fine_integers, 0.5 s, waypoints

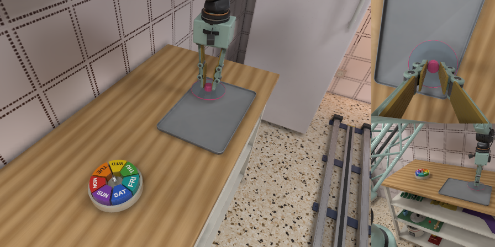R 807 -295 75, 1 0 -100, 99 14 1, 31. Camera 508 444 611, 34 -64 -69, -88 -48 1
80729,-29455,7472,20568,23709,74,3065

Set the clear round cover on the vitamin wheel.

81860,-16401,10729,15840,27166,-23,46
